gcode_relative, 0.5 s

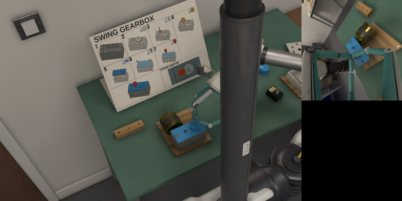R 389 -124 93, -16 71 -69, 16 -67 -73, 4, tips 0 -6 167, 9 4 168, -9 4 168. Base. Camera -141 218 1055, 57 -22 -79, -44 -89 -7

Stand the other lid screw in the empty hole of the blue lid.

G91 G1 X0.8 Y0.1 Z-15.2 A0.0 B0.2 C-0.5 S0.7
